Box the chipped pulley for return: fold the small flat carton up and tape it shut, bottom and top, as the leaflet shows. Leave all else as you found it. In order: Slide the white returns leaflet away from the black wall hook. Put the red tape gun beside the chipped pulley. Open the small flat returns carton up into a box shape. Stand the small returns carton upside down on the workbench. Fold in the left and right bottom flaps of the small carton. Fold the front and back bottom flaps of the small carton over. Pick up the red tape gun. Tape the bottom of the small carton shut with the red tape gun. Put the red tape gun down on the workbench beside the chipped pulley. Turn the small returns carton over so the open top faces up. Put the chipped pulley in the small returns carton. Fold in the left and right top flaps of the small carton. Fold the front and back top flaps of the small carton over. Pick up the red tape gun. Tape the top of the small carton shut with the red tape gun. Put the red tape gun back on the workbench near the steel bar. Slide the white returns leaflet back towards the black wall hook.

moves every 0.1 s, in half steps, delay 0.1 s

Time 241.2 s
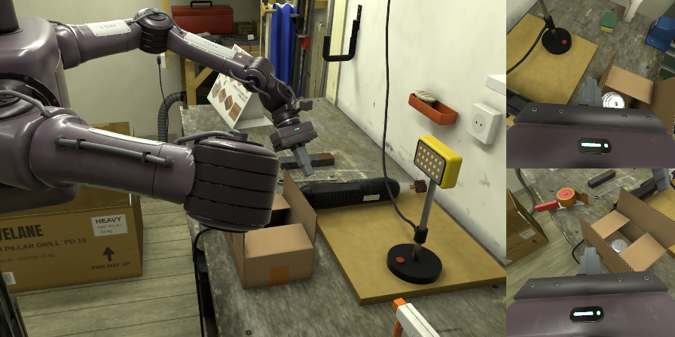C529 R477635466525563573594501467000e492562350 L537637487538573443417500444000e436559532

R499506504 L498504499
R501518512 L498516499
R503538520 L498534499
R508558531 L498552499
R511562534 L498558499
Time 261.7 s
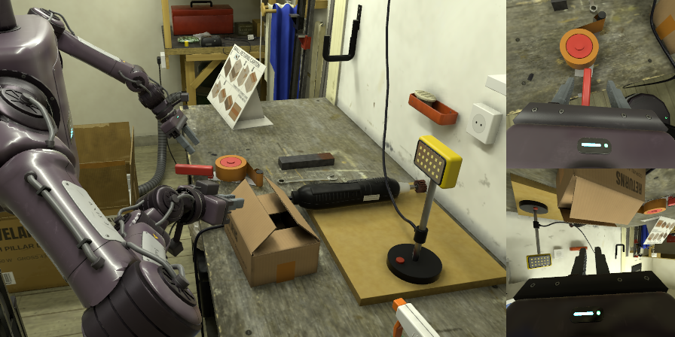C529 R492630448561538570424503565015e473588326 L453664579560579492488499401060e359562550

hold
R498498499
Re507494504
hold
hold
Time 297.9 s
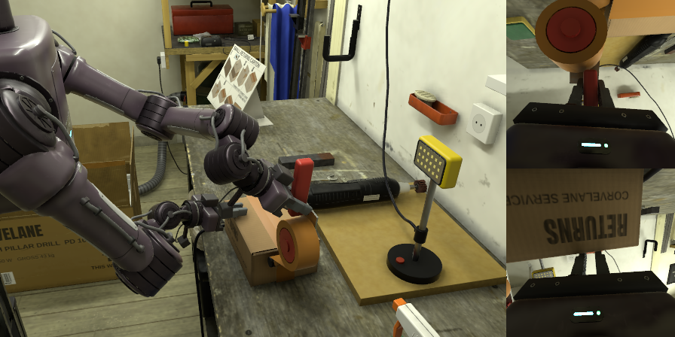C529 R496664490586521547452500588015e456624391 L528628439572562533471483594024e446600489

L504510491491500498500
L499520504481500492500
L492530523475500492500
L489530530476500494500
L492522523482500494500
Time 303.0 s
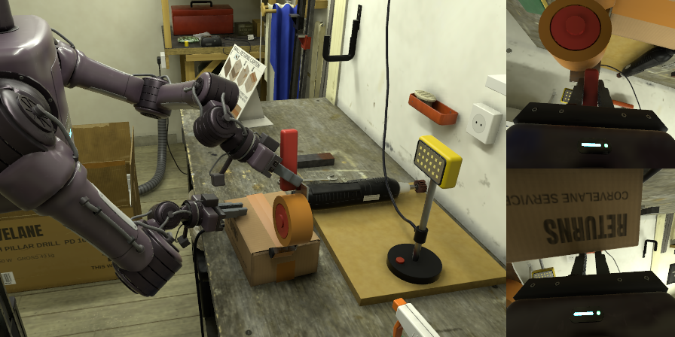C529 R496664490586521547452500588015e456624391 L525620452578562512471518594022e438596515

L494496524500500500500
L497500513
hold
hold
L496504518498500501500
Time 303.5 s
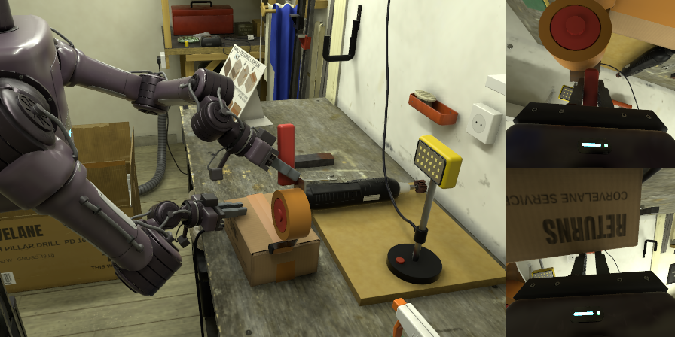C529 R496664490586521547452500588015e456624391 L524619455579561510472521593022e436596518

L493500527493500498500
L494500524496500499500
hold
hold
hold
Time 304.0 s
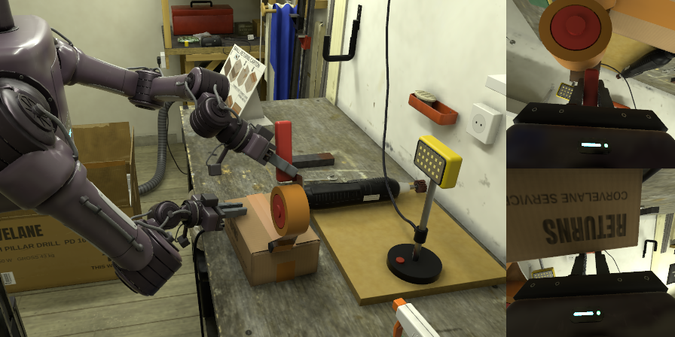C529 R496664490586521547452500588015e456624391 L523618459580560506472527592022e433595523

L494504518500498500500
L492506531496498499500e478486535
L493506529498500499500e482486527
L496504518502500501500e498496507
hold
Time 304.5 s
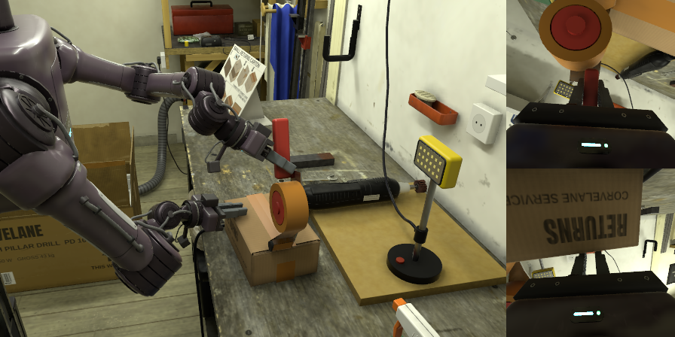C529 R496664490586521547452500588015e456624391 L522618462581558504472532590022e429592529

hold
L497514511498500501500
L493518522493500498500
L493516520496500499500
hold
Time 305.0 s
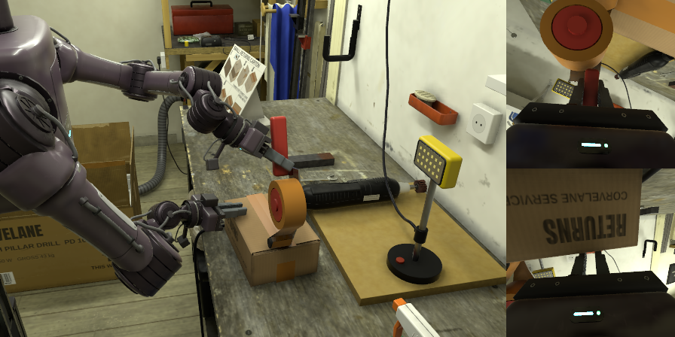C529 R496664490586521547452500588015e456624391 L521618465582557502473536589022e425591533

hold
hold
L495522520496500501500
L488526540489500499500
L484528556487500497500
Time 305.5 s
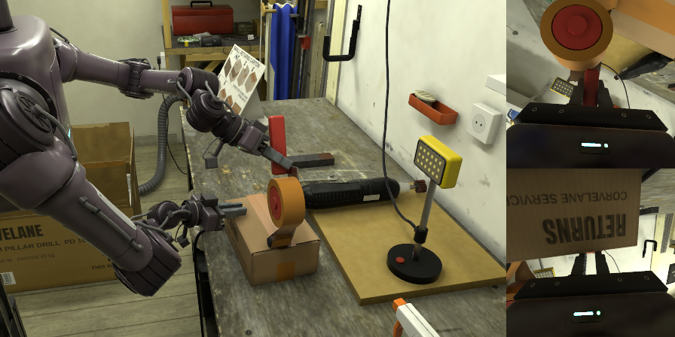C529 R496664490586521547452500588015e456624391 L520619468583556499473541587022e419590538

L481530563489500499500e433482543
L480530565492500500500e434480538
L481528563492500500500e437482529
L488524540
hold
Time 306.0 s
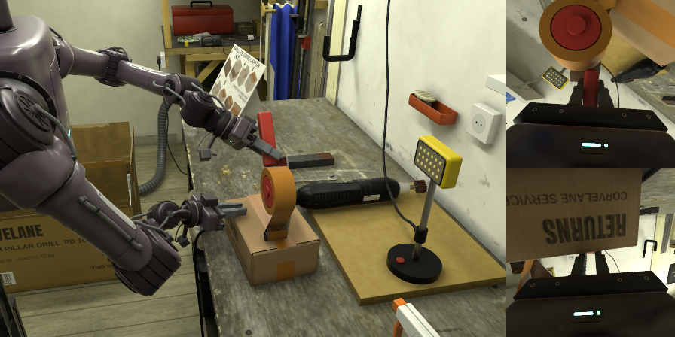C529 R496664490586521547452500588015e456624391 L516622482585551490476556579022e403586547

hold
hold
L502498493512500505500
L507480480514500507500
L516468452519500508500
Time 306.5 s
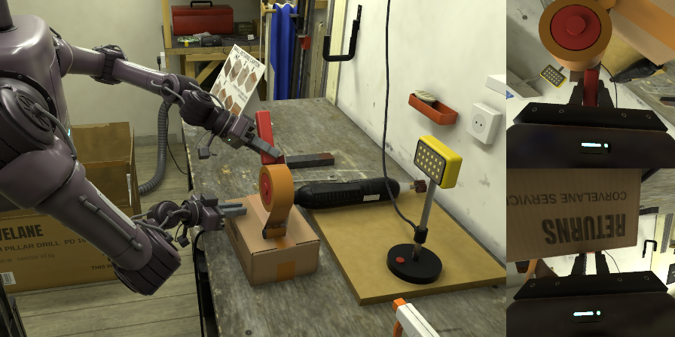C529 R495664490586521547452500588015e456624391 L515621483585552491475553581022e405585546

L524464427518500506500
L528474410518500506500e611510434
L528488404520500507500e612512417
L526496404520500507500e604516400
L526502408520500507500e588516394
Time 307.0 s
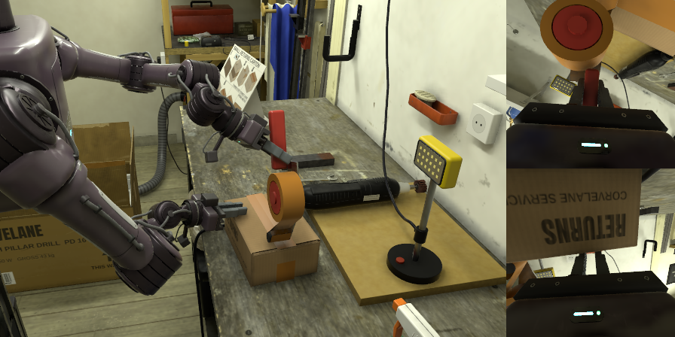C529 R496664490586521547452500588015e456624391 L521616465581558502472535589022e428588532

L521530422522502507500e563510409
L513556441520502507500e540502434
L506562467516500504500
L503548487509500504500
L499528498
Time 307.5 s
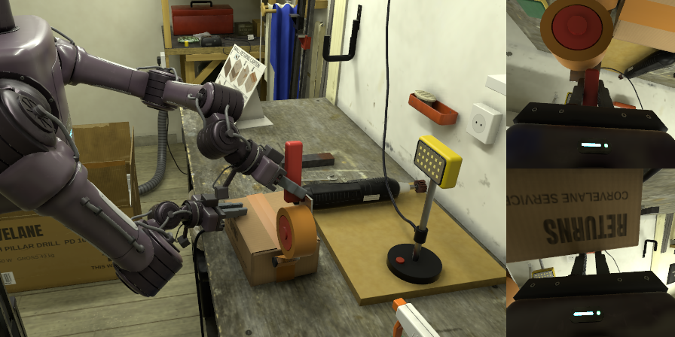C529 R496664490586521547452500588015e456624391 L527626446578561515471515594022e444590510

hold
hold
hold
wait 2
L497500503
hold
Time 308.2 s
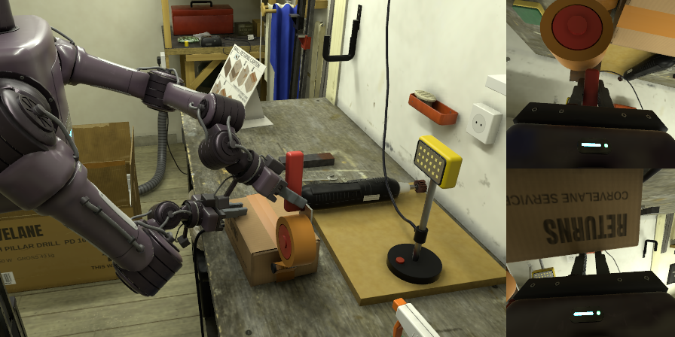C529 R496664490586521547452500588015e456624391 L527629446577562515471513595022e445590509

hold
hold
L496500509502500499500
L494500516
L493500520502500499500
L492500519
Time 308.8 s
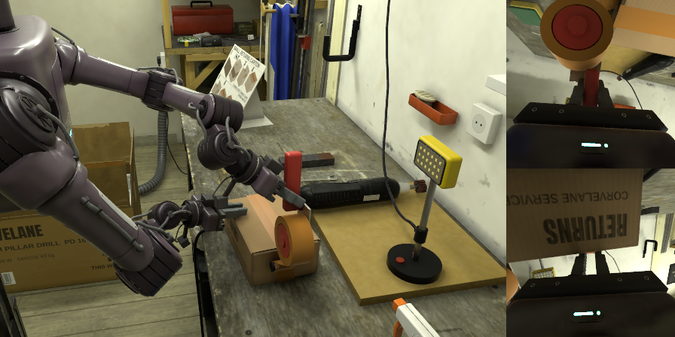C529 R496664490586521547452500588015e456624391 L526630448577562516471511595022e444591511

L494498518
L496498516
L497498513
hold
hold
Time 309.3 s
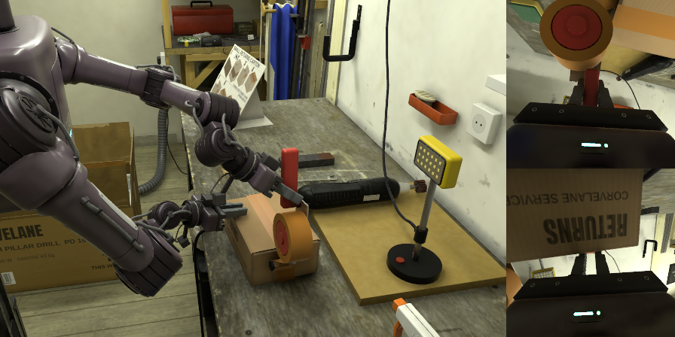C529 R496664490586521547452500588015e456624391 L525629450578561514471515594022e442590514

L507506494
L514512482
L519520485e519486476
L520522497e513478493
L510514508
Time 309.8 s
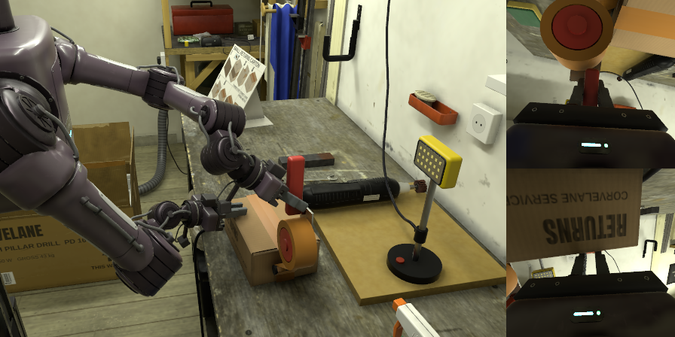C529 R496664490586521547452500588015e456624391 L529634447577562517470511595022e445588510

L498506515
L493500520
L493498520
L492496519
L496494516
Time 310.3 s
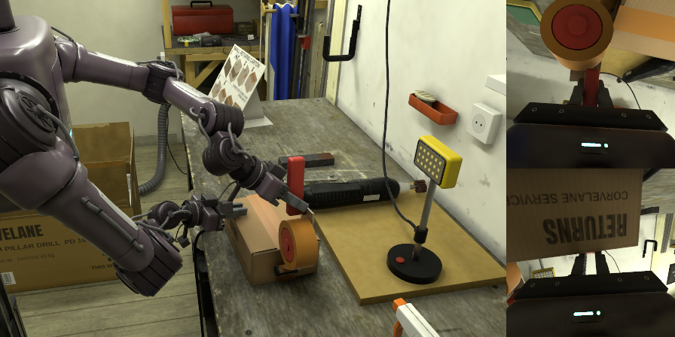C529 R496664490586521547452500588015e456624391 L528634450578561515471514595022e444587514

hold
hold
hold
L497492511
L497482513505500503500
L498474515
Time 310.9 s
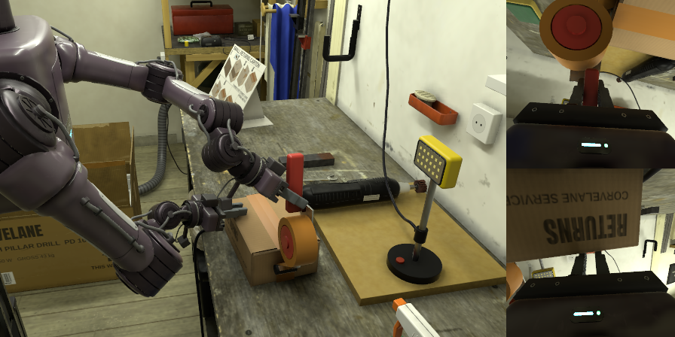C529 R496664490586521547452500588015e456624391 L528632451577562514471515594022e443587515

L496472516504500501500
L494472518502500499500e500494506
L495472520500502500500
L494470524498500499500
L492472531495500497500
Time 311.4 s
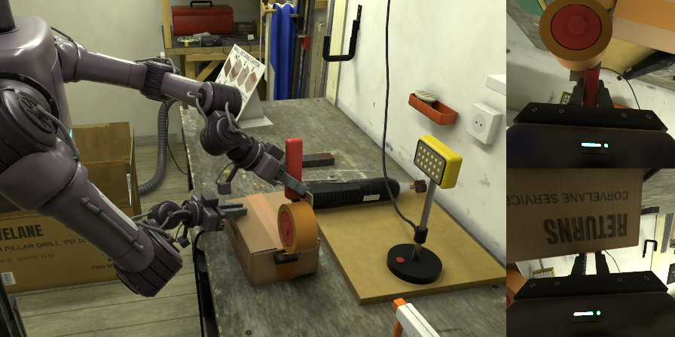C529 R496664490586521547452500588015e456624391 L527624454579561511471521593022e441587519

L488476540491500496500
L485480552487500497500
L478492559487500497500
L478504564489500497500e441484559
L479512561491498498500e443484552
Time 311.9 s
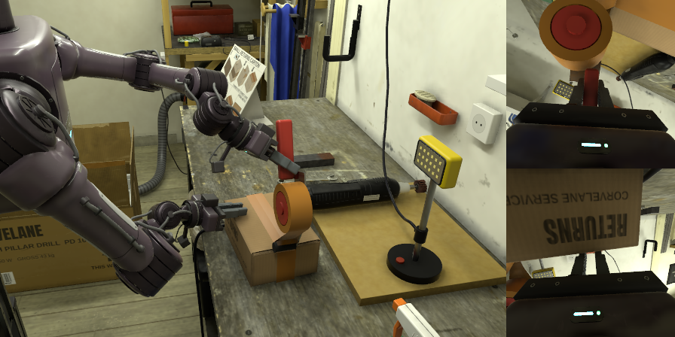C529 R496664490586521547452500588015e456624391 L523619465582557500473539588023e427584535

L482516558496498499500e449488540
L483518554494500500500e447492535
L483520554492500500500e445492533
L481520561492500500500e436490533
L479522570489500499500e426490532
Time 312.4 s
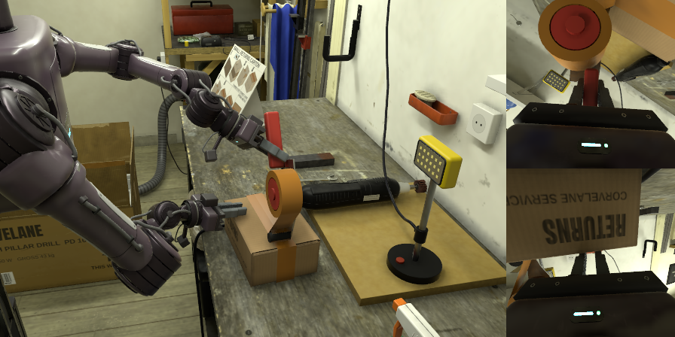C529 R496664490586521547452500588015e456624391 L518621480584553493474551582023e410581546

L474522581489500499500e417488530
L470524591489500499500e414482527
L471524594489500499500e420478519
L471526594487498497500e425476514
L473526592489498499500
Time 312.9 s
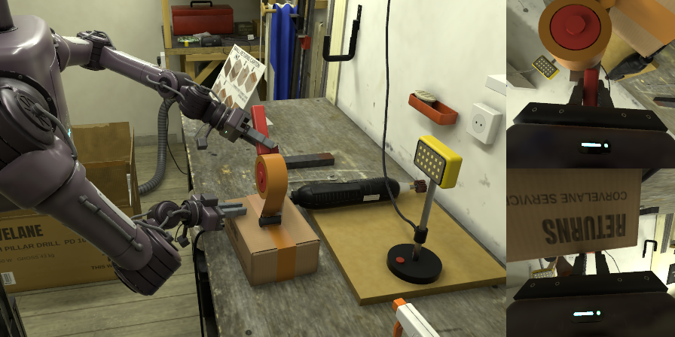C529 R496664490586521547452500588015e456624391 L512624501587548485477564574022e391577552

L472526590489500499500
L472530590487498497500
L470532591485498498500
L472534590485498498500
L473534588485498498500
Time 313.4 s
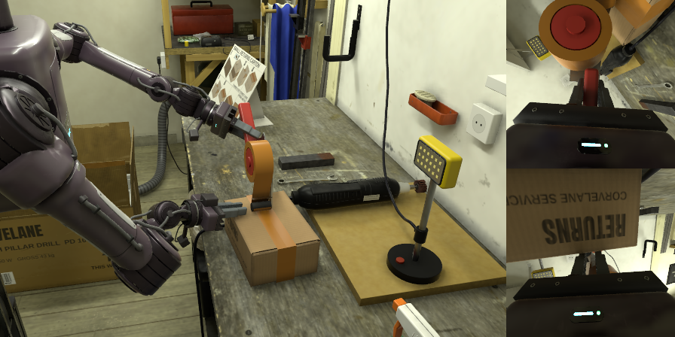C529 R496664490586521547452500588015e456624391 L504630528590538476482579559022e374571553

L475538579483498498500
L476540575482498496500
L479544568480498495500
L479548563476498496500
L481548561476498496500
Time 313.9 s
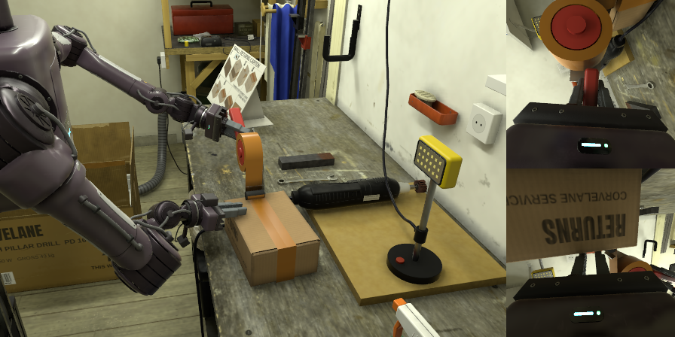C529 R496664490586521547452500588015e456624391 L498639547592524469488592537022e374576552

L482546558478500495500
L486546541485500498500
L494536516487498497500e525532491
L501522496e519524493
L504510482
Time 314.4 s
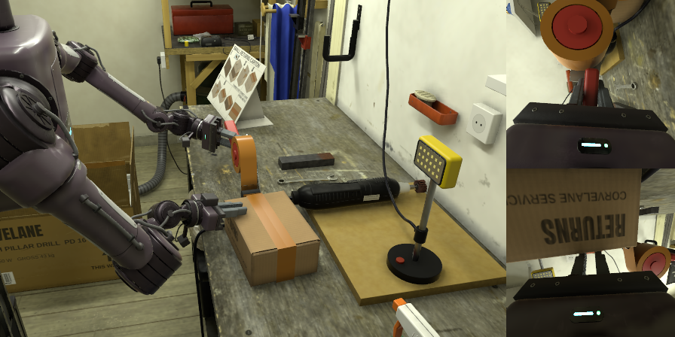C529 R496664490586521547452500588015e456624390 L495649556593516467491597523022e379585550

L502512483
L504516482
L506518484
L506518484496502499500
L506514482500502500500
